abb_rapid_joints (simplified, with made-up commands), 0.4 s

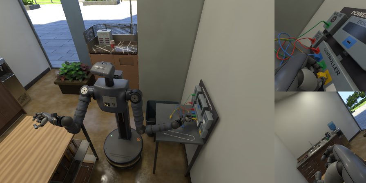R joints 50 8 -19 111 -85 -109 96, 506 -379 448, 63 -76 -17, -73 -65 22, 17, tips 17 24 106, 17 69 107, 6 43 74, -10 41 66, -21 39 60. L joints 20 6 97 99 -76 -37 138, 1 763 92, -8 98 -20, 100 9 2, 0, tips 15 -38 124, 17 -62 125, 6 -37 82, -10 -43 56, -22 -42 51. Torso joints 677. Base. Camera 932 412 1142, -76 -16 -63, -18 98 -3
T_ROB_R: MoveAbsJ [49.5,8.2,-18.6,110.8,-85.4,-108.6,96.1], v10, fine, tool0;
T_ROB_R: g_MoveTo 17.1;
T_ROB_R: Set_thumb [17.2,24.2,106.1];
T_ROB_R: Set_index [17.0,69.3,107.4];
T_ROB_R: Set_middle [6.0,43.5,74.2];
T_ROB_R: Set_ring [-9.6,40.5,65.9];
T_ROB_R: Set_little [-21.0,38.9,59.7];
T_ROB_L: MoveAbsJ [19.9,6.2,97.1,99.3,-75.9,-37.3,137.9], v10, fine, tool0;
T_ROB_L: g_MoveTo 0.0;
T_ROB_L: Set_thumb [14.6,-37.5,123.5];
T_ROB_L: Set_index [17.1,-62.3,124.9];
T_ROB_L: Set_middle [5.7,-37.2,82.0];
T_ROB_L: Set_ring [-10.1,-42.8,55.8];
T_ROB_L: Set_little [-21.9,-42.0,50.9];
Set_torso [677.3];
Set_base [0.0,0.0,0.0];

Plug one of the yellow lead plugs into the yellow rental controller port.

T_ROB_R: MoveAbsJ [49.8,7.8,-19.2,110.8,-86.0,-108.8,95.8], v10, fine, tool0;
T_ROB_R: g_MoveTo 17.3;
T_ROB_R: Set_thumb [16.6,25.0,105.6];
T_ROB_R: Set_index [16.4,69.7,107.4];
T_ROB_R: Set_middle [6.0,43.5,74.1];
T_ROB_R: Set_ring [-9.6,40.6,65.7];
T_ROB_R: Set_little [-20.8,38.9,59.8];
T_ROB_L: MoveAbsJ [19.4,9.6,97.1,94.9,-76.6,-36.9,138.9], v50, fine, tool0;
T_ROB_L: Set_thumb [17.3,-56.0,116.5];
T_ROB_L: Set_index [18.8,-42.5,117.5];
T_ROB_L: Set_middle [5.3,-38.3,85.5];
T_ROB_L: Set_ring [-10.2,-43.0,55.5];
T_ROB_L: Set_little [-21.4,-41.6,51.1];
